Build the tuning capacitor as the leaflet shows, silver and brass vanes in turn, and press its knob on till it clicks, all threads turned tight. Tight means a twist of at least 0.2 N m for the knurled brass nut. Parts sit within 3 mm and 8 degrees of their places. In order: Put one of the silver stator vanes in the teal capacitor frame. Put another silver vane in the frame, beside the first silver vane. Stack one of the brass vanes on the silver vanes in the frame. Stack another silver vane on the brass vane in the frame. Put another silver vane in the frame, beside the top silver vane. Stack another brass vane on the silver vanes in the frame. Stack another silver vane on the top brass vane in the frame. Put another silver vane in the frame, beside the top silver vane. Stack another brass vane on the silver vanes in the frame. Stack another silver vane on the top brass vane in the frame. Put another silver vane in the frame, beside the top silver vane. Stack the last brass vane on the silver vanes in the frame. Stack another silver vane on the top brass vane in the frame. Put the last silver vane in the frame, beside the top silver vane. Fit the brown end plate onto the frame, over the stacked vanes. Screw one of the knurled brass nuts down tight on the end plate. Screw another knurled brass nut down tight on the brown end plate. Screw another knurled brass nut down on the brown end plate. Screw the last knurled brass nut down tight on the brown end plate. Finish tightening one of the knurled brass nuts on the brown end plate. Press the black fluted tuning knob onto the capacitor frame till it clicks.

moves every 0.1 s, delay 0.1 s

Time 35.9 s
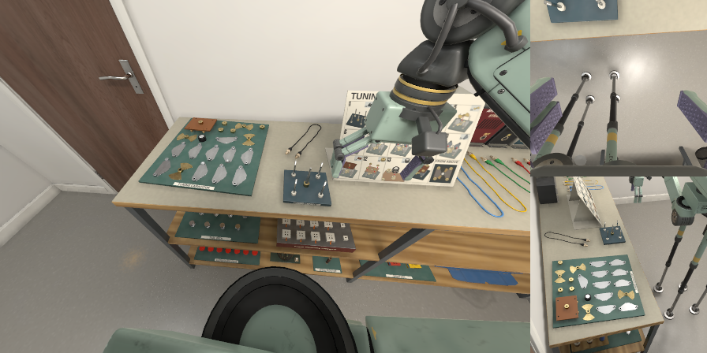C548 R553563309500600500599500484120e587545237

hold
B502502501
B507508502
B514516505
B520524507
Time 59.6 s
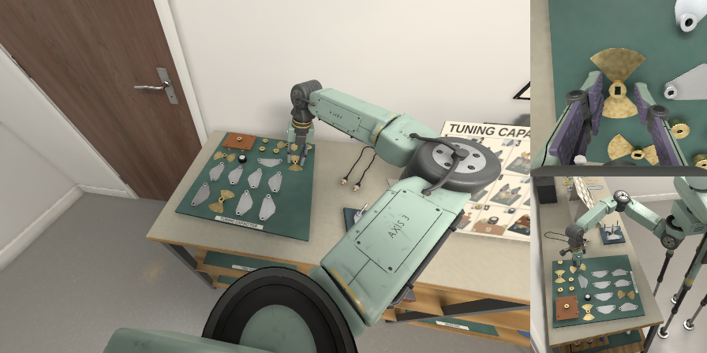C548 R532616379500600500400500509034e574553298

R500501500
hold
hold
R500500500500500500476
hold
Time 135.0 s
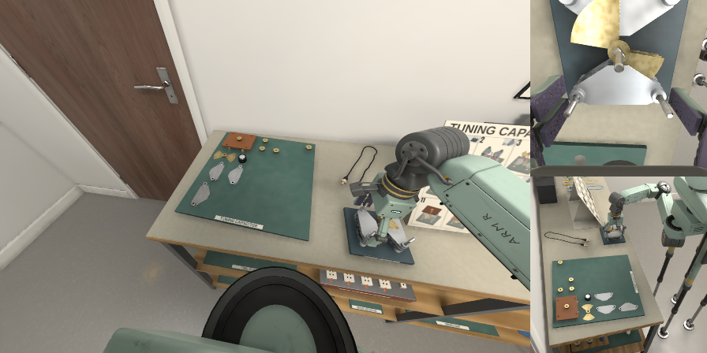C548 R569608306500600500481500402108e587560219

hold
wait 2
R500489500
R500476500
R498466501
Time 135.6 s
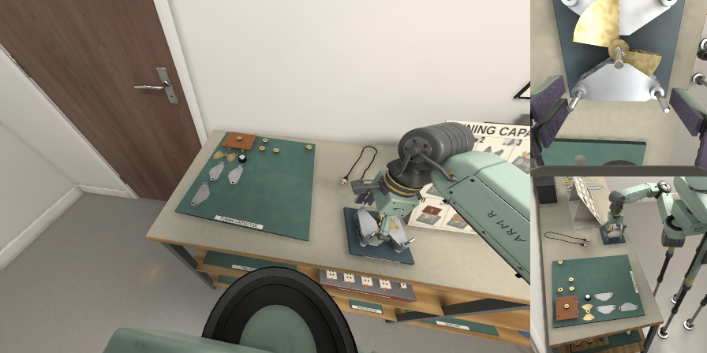C548 R569602306500600500481500402108e587557219

R492462505
R476471515500501500500
R459485524e501475534
R449495529e500475543
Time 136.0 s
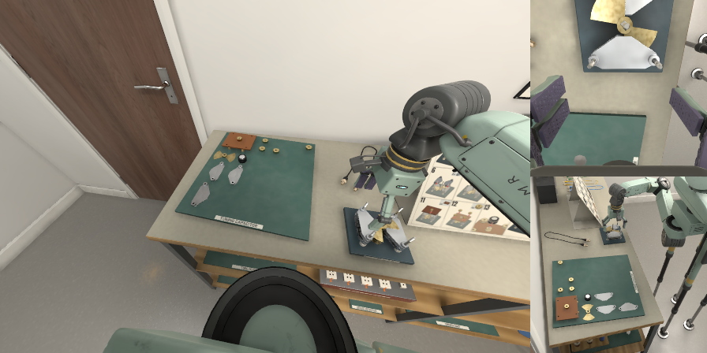C548 R559590312500600500480500402108e586548228

R447500531500501500500e499478547
R447504531e499488554
R445507532e500499562
R445510532500501501500e498506565
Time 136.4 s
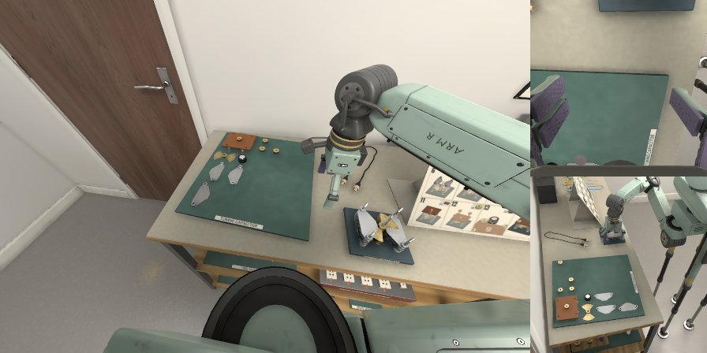C548 R536592326501600499480500402108e586541252

R447511531e493510566
R447512531501501501500e486505562
R447513531e481507561
R446513531e476512563
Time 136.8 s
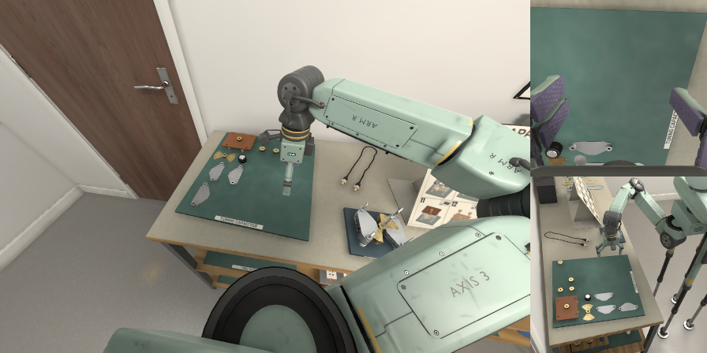C548 R513597340500600499478499402108e581544281

R447513530501501500500e471508557
R450512529
R453511528501501501500
R459511524
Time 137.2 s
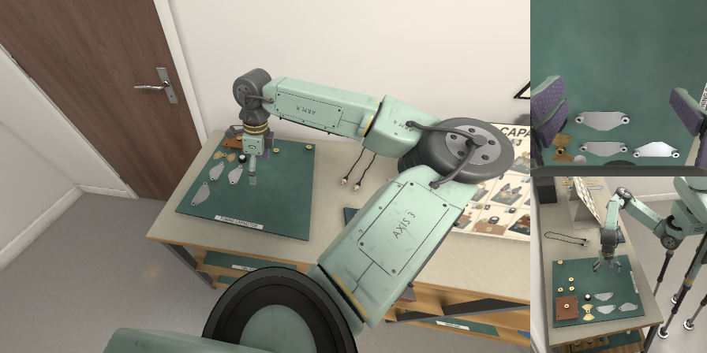C548 R492601352500600499477499403108e567545303

R464511522
R470512519
R476514515501501500500
R485516510
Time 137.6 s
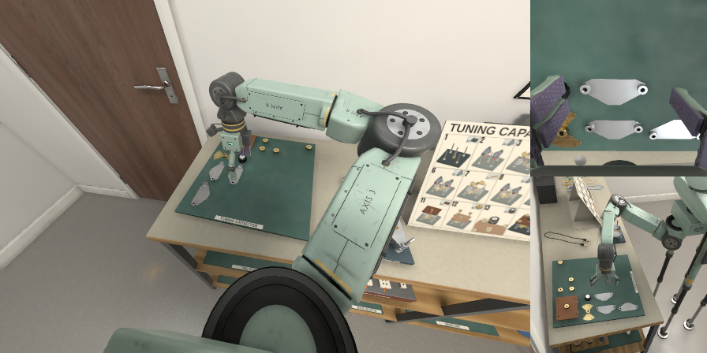C548 R478607361500600499476499403108e555547315

R493515505
R498509502
R499503500
hold
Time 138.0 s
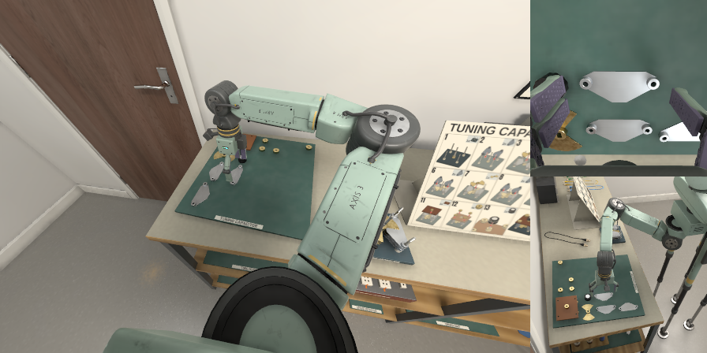C548 R476611362500600500476500403108e554549317

hold
hold
hold
R501509500
R501518499
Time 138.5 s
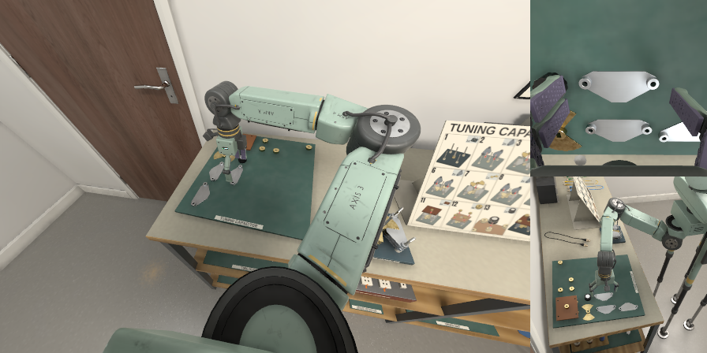C548 R476612362500600500476500403108e554549317

R500519500
R500514500
R500509499
R500503500
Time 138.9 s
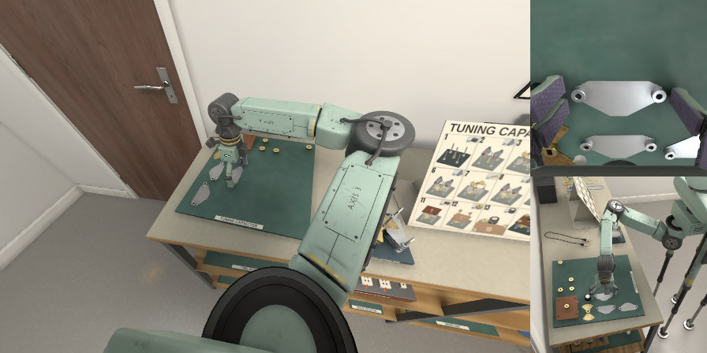C548 R476619362500600500476500403108e555552318

hold
hold
R500500500500500500480
hold
hold
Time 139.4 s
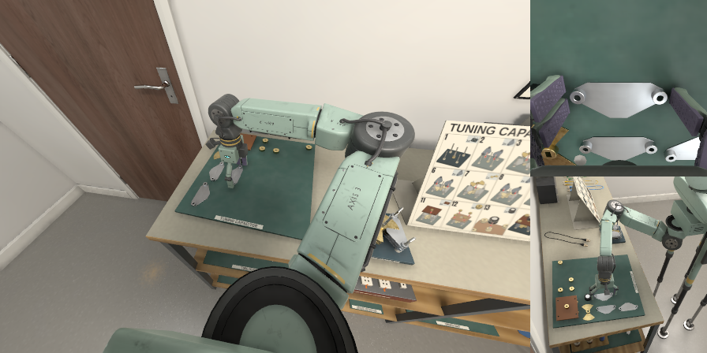C548 R476619362500600500476500403103e555552318

hold
hold
hold
hold
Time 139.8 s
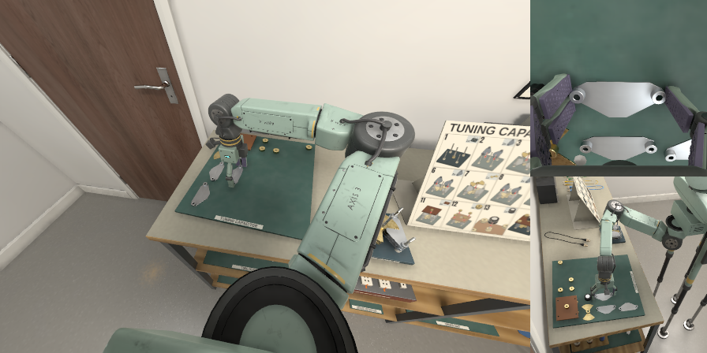C548 R476619362500600500476500403097e555552318

hold
R500489500
R501477499
R507467496
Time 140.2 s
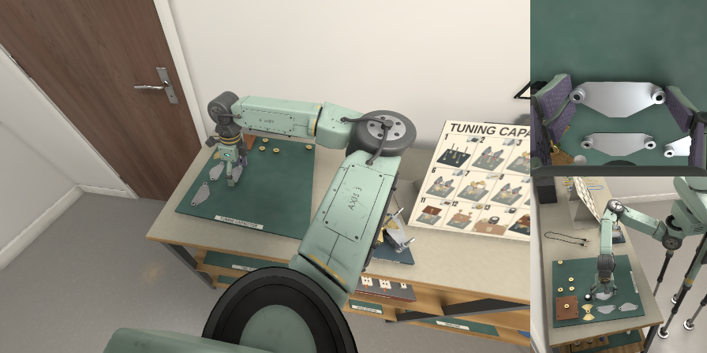C548 R476614362500600500476500403096e555550317

R515465493
R531473485
R545482477499499500500
R552488474
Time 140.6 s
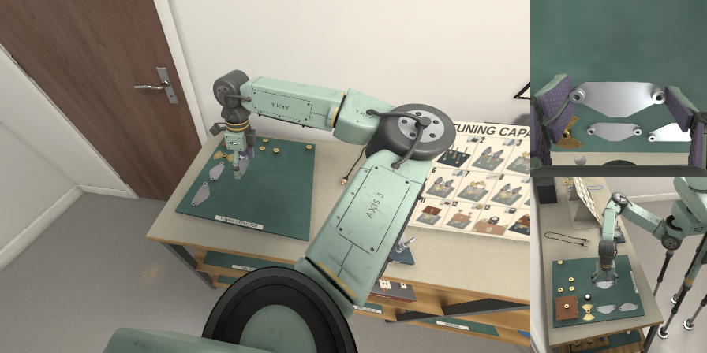C548 R489602355500600501477501403096e564545306

R555491472499499500500
R555492473
R556492472499499500500
R556491472
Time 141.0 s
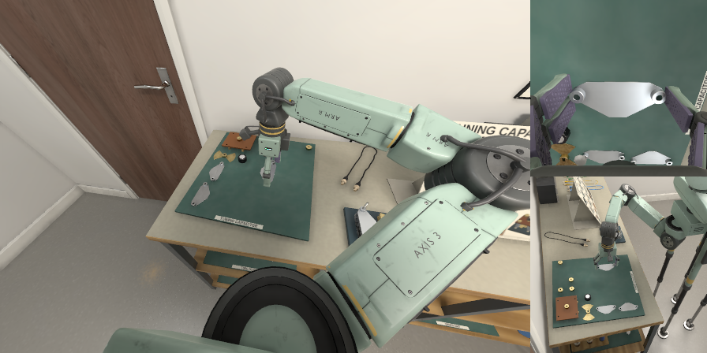C548 R512598343499600501478501402096e580547284

R556492472499499499500
R556492472499499499500
R555492472
R555492473e507497442
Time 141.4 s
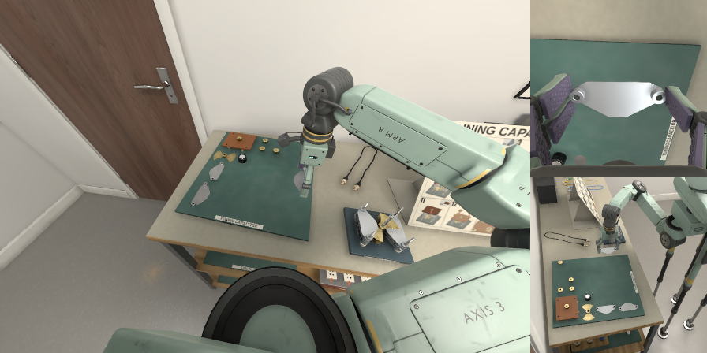C548 R536594330499600501479501402096e589552259

R555492473499499499500e503495443
R556493472e498493443
R556495472500499500500e495497447
R554497473e494502454
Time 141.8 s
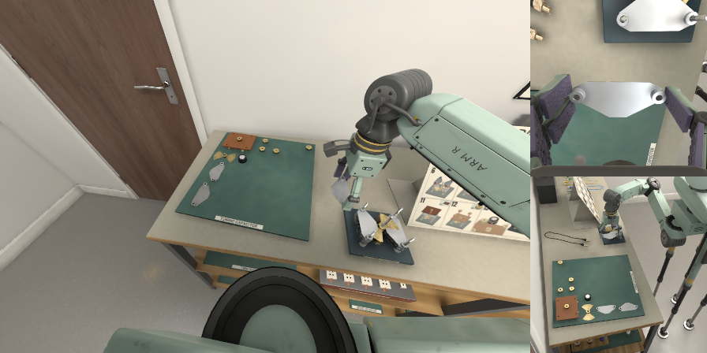C548 R560591318499600500480500402096e589550234

R551498474e490496459
R547500477499499499500e490494467
R542500479
R535502482
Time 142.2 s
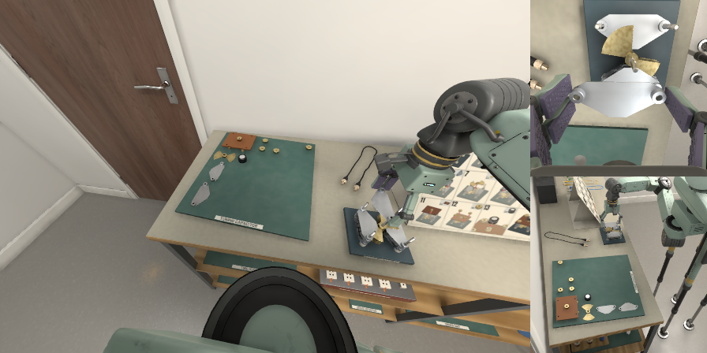C548 R581590307499600500482500402096e585550220

R530504485e494499484
R522508490e492491487
R515512493e495496491
R507512497e499503495
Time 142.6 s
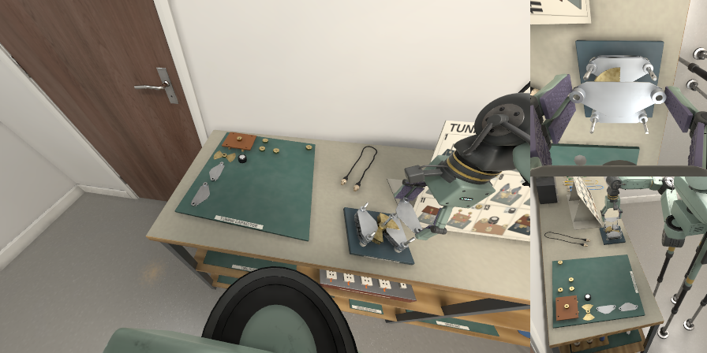C548 R591594302500600500482500402096e583550214

R502510499
hold
R500501500
hold
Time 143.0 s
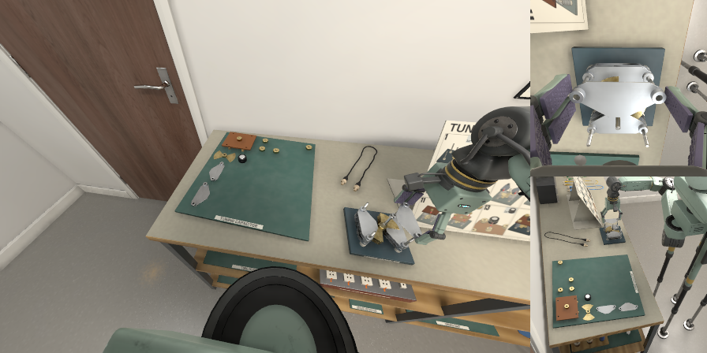C548 R591596302500600500482500402096e583551213

hold
R500502500
R499505500
R500506500500499500500
R500506500
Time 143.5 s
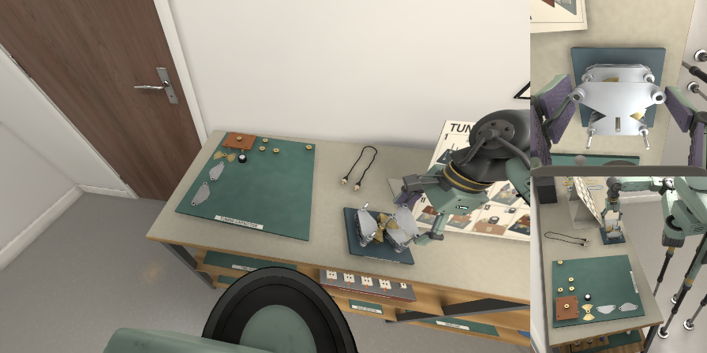C548 R591598302500600500482500402096e583552213

R500504500
hold
hold
R500507500
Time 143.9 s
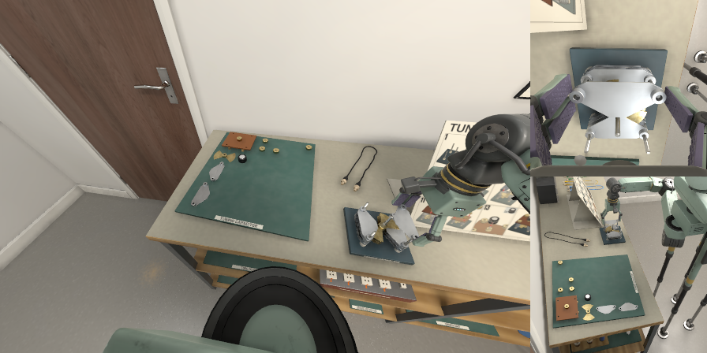C548 R591599302500600500482500402096e583552213

R500513500
R500516500
R500515500
R500512500
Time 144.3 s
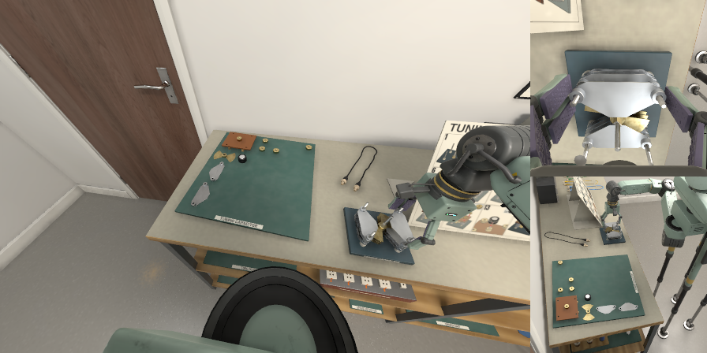C548 R591605302500600500482500402096e584555213

R500508500
R500504500
R500501500500501500500
hold
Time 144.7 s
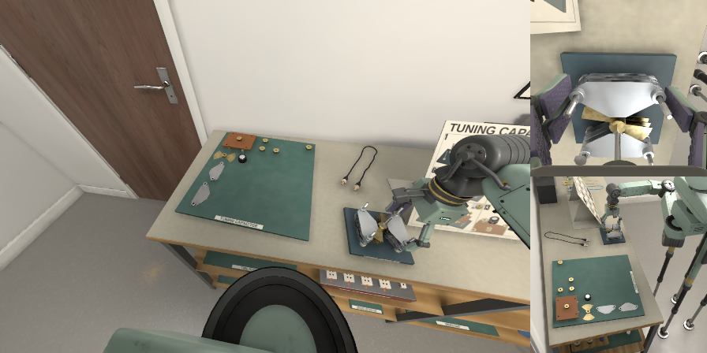C548 R591608302500600500482500402096e584556212

hold
R500500500500500500511
hold
hold
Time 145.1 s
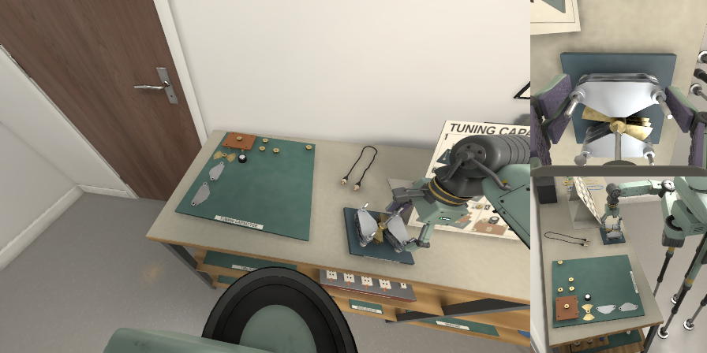C548 R591608302500600500482500402102e584556212

hold
hold
hold
R500488500
R499475500
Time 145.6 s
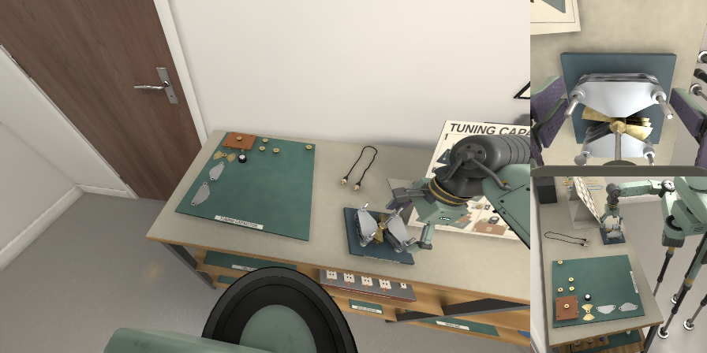C548 R591607302500600500482500402107e584555212

R496465502
R491461506
R475472517
R458486528
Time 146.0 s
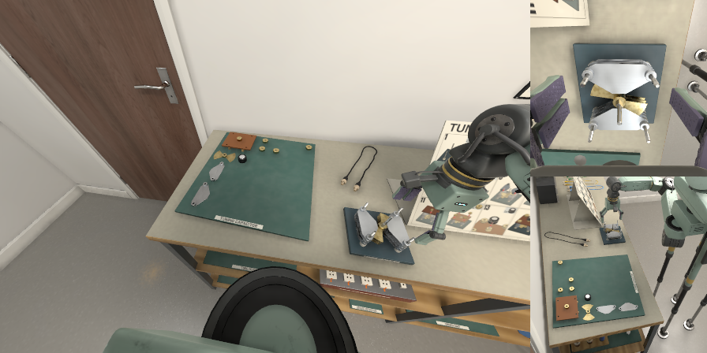C548 R588592304500600500481500402108e583548217

R448495534500501500500e503480535
R446500535
R446502535e508496546
R447502535e508503551
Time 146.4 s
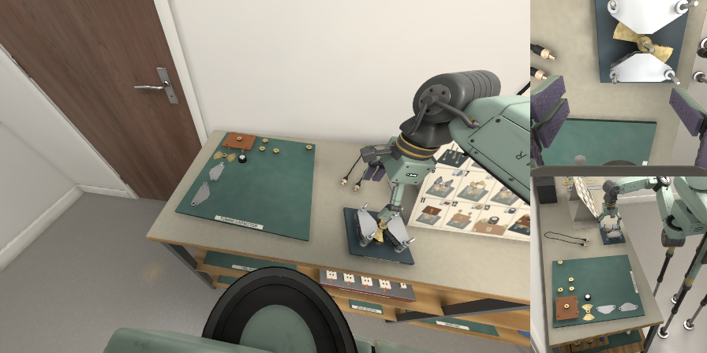C548 R566590319501600500481500402108e586542235

R447503534500501501500e502497552
R447503534e500503557
R447503535e496503559
R446503536e490500559
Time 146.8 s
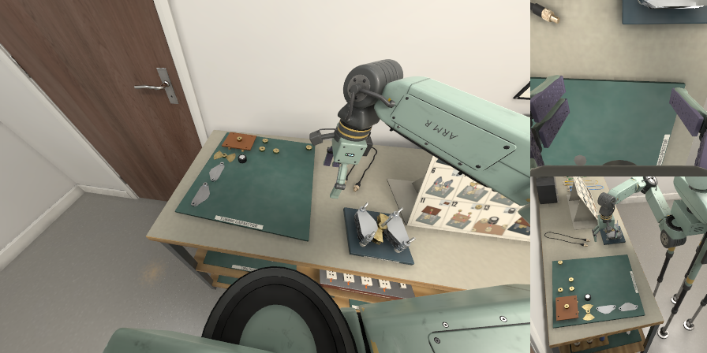C548 R543591334500600499480499402108e585542260

R447502535501501500500e487506561
R446503535e482506560
R446503535501501501500
R447503535
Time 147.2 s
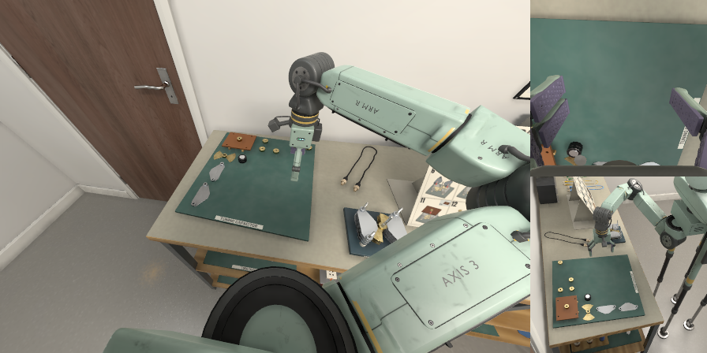C548 R519592350500600499479499402108e577542286

R446502536e467507554
R447503536501501500500e464513553
R446504536e459508548
R447503535
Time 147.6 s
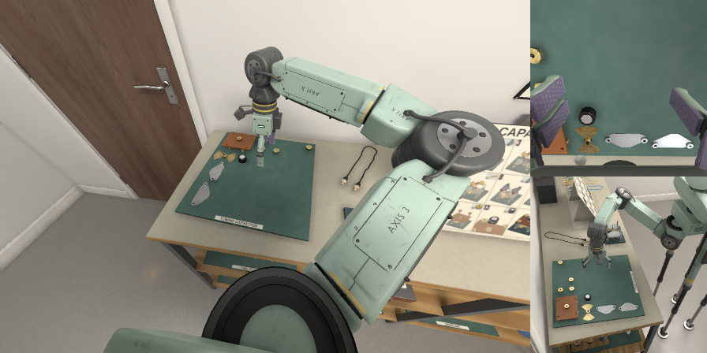C548 R496593365500600499477499403108e561544309

R449502533
R453503531
R459503528502501501500
R463503526
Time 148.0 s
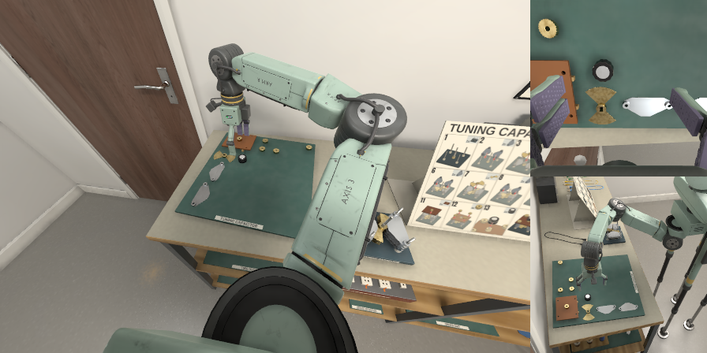C548 R474595380500600499477499403108e541546323

R470506522
R476509518501500500500
R485512512
R492513507
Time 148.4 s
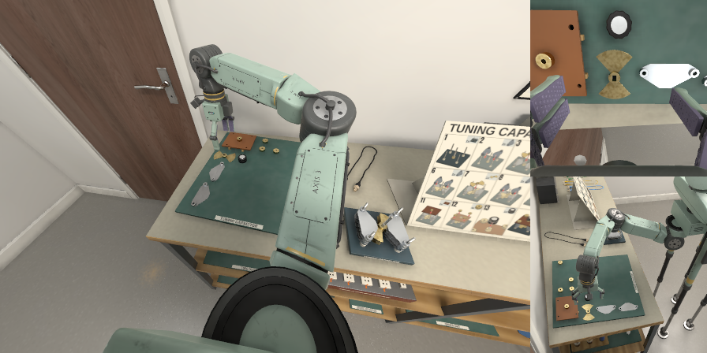C548 R462598388500600499476499403108e528549329

R498509503
R500503501
hold
hold
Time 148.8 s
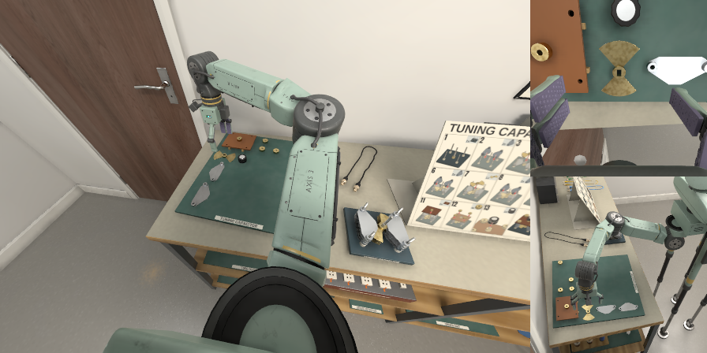C548 R461601389500600500476500403108e528550330

R500505500500500500460
R500509500500500500460
R501513500500500500460
R501515499500500500460
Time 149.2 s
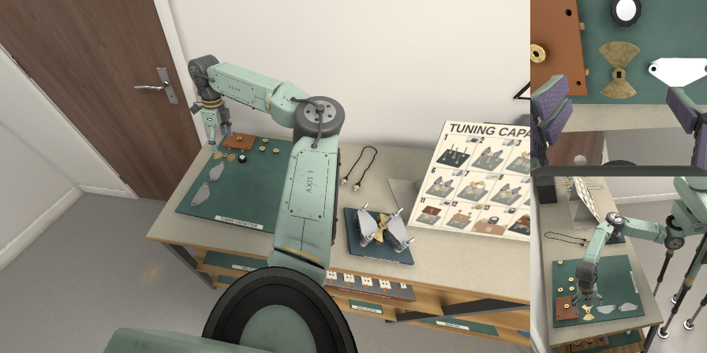C548 R461604389500600500476500403094e529551330

R500516499500500500460
R500516500500500500460
R500514500500500500460
R500512500500500500467
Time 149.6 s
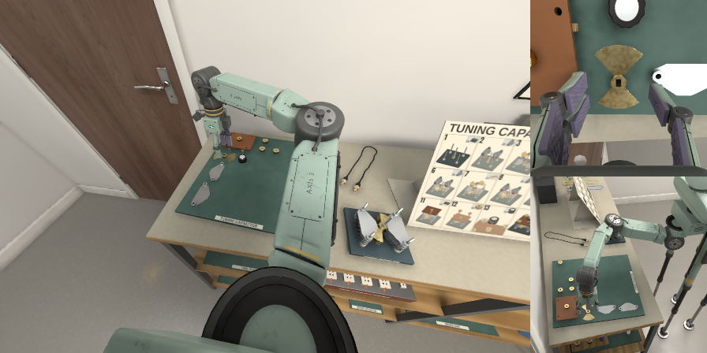C548 R461611389500600500476500403058e530554331

R500511500
R500510500
R500508500
R500506500
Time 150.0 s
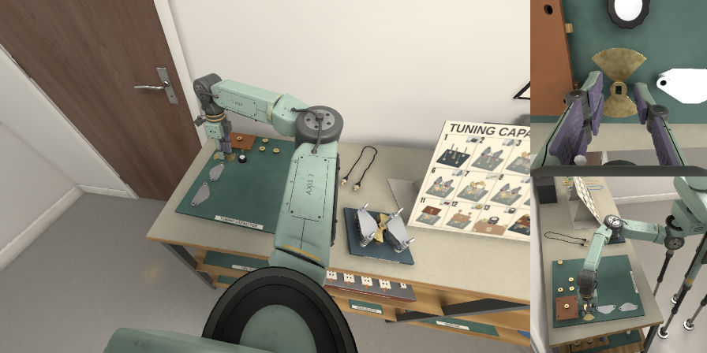C548 R461615389500600500476500403034e530556331

R500503500
R500501500
hold
hold
R500501500500500500476
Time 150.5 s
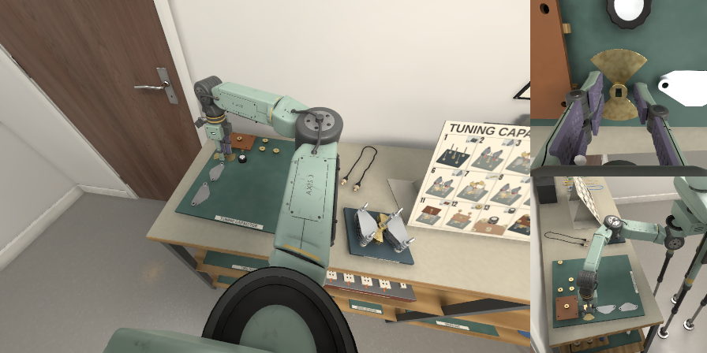C548 R461616389500600500476500403034e530557331

hold
hold
hold
hold
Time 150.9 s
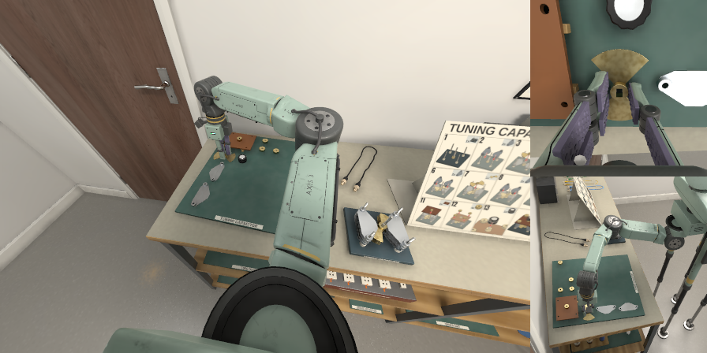C548 R461616389500600500476500403018e530557331

hold
hold
hold
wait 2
R500489500
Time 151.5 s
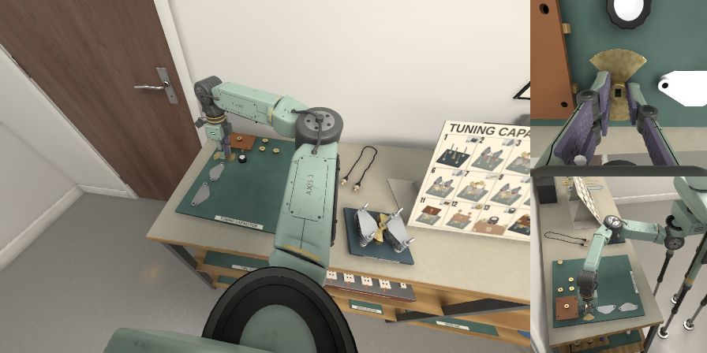C548 R461616389500600500476500403018e530557331

R501476499
R507466495500498500500
R516464489500496500500
R530472480500494500500
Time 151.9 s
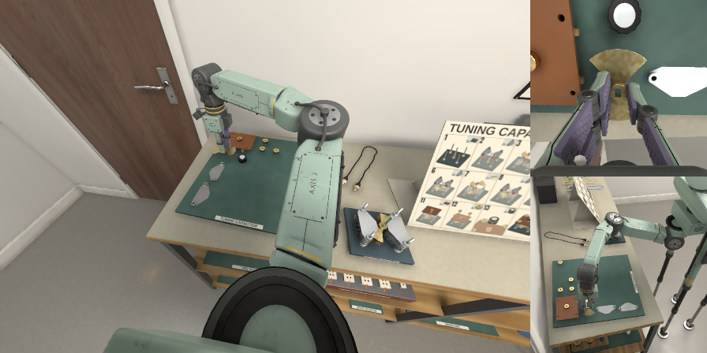C548 R464604387500600501479501402018e533550328

R543482471499492500500
R549488466499491500500
R552490464499491500500
R552491464499491500500
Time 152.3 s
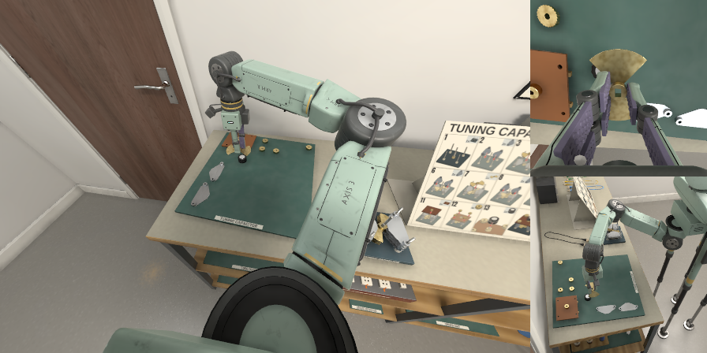C548 R484597372500600501492501400018e554546315

R551491465498490500500
R552491464498490500500
R553491464499491500500
R552491464499491499500
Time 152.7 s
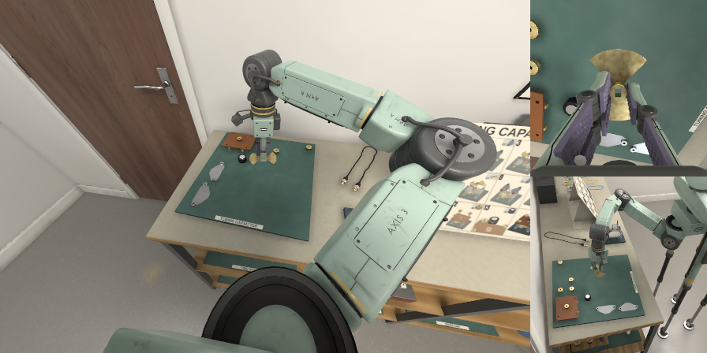C548 R506593357499600501506501400018e573547296

R552491464499491499500
R551491465499491500500
R552491464499491500500e523500443
R553491464499490500500e518496439
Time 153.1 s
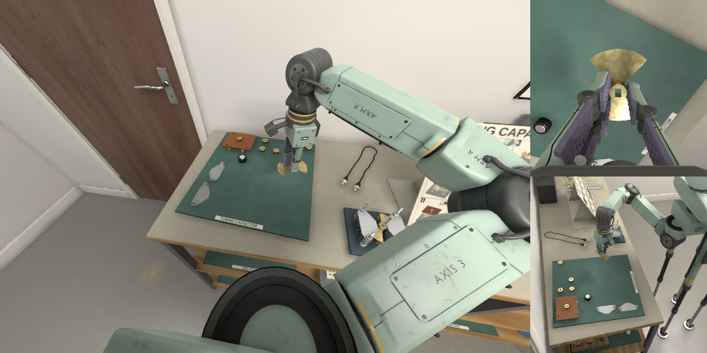C548 R528589341499600501519501402018e585550273

R553491464499490499500e511491437
R552493464499491500500e508497439
R551494464499491500500e502495440
R550496466499491500500e499499445
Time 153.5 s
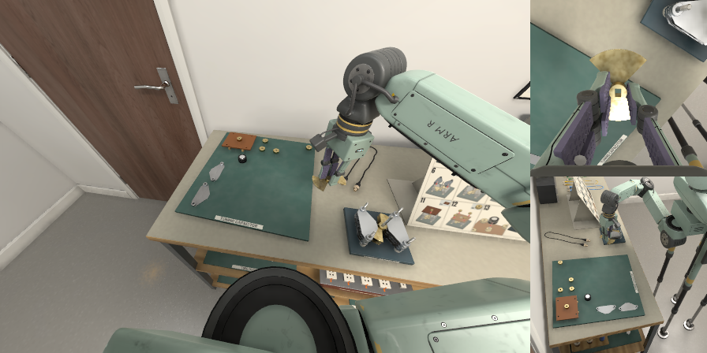C548 R551586325499600501533501406018e589548246

R549498467499491499500e495497447
R546499469500492499500e494502455
R541499472500493500500e492500461
R534501478499495500500e490495469
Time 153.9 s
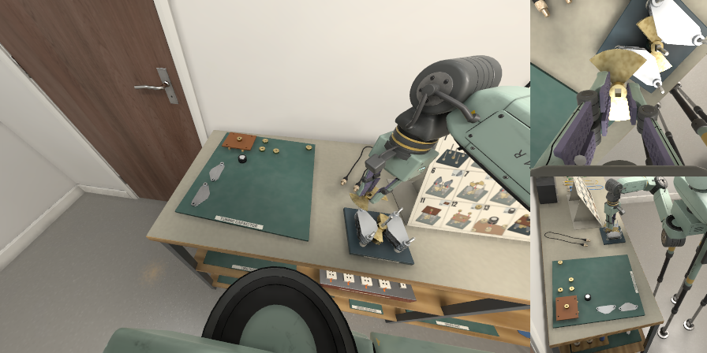C548 R570585311499600501545501410018e586548225

R528503481499496499500e493499476
R521508486e497507483
R514513491500499500500
R507513496
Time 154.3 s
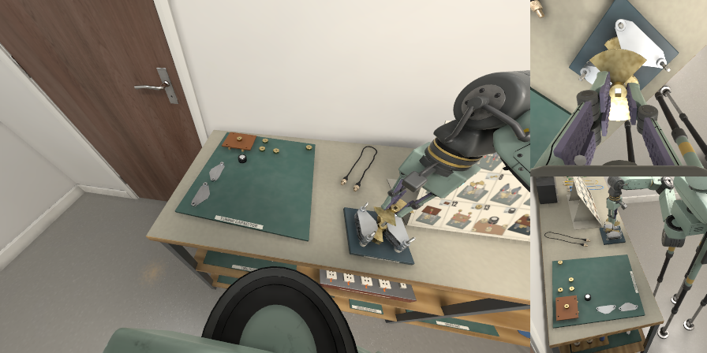C548 R580588304500600500548500412018e584550217

R501509499
R500505499
hold
R500500500
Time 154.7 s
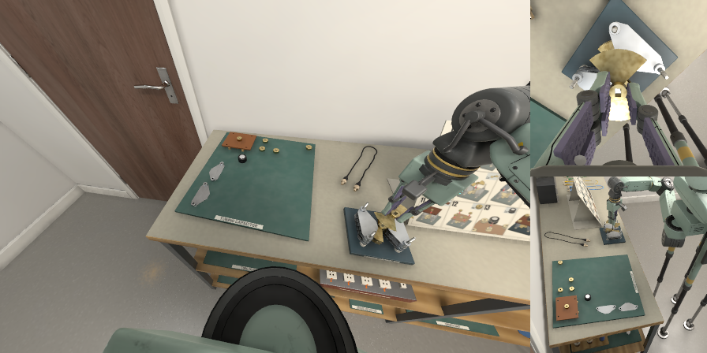C548 R580591304500600500548500412018e584552216

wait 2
R500502500
R500505500
R500507500
R500506500
